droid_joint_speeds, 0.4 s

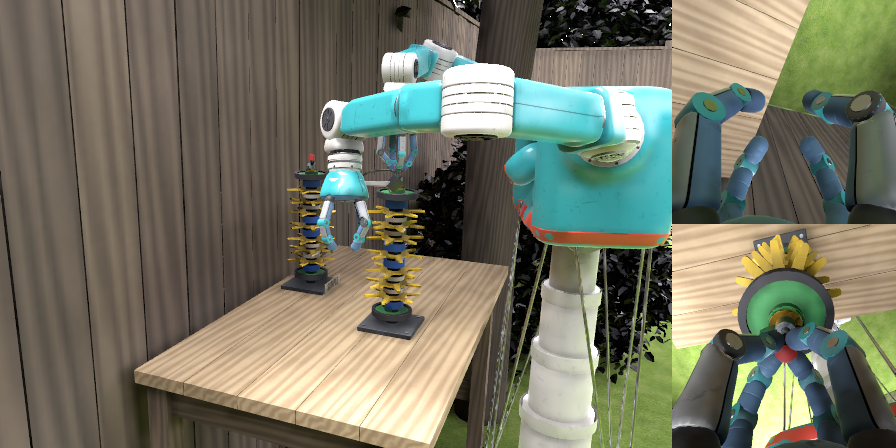R joints 112 28 -85 89 -66 82 61, 404 14 383, 0 0 -100, -94 -35 0, 9, tips 0 -9 122, 11 0 123, 0 13 122, -10 0 122. L joints 81 67 -79 100 -91 94 -166, 467 353 287, -5 24 -97, -82 55 18, 41, tips 0 27 123, 27 0 123, 0 -27 123, -27 0 123. Torso joints 464. Base. Camera 316 1302 543, 17 -96 -22, -98 -17 1

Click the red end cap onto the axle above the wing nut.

[0.00, -0.01, 0.00, -0.02, 0.01, 0.01, -0.01, 1.00, 0.000, 0.000, 0.000, 0.000, 0.000, 0.000, 0.000, 0.002, 0.003, 0.000, 0.000, 0.000, 0.00, 0.00, 0.00, 0.00, 0.00, 0.00, 0.00, 0.67, 0.000, 0.000, 0.000, 0.000, 0.000, 0.000, 0.000, 0.000, 0.000, 0.000, 0.000, 0.000, 0.000, 0.000, 0.000, 0.000]
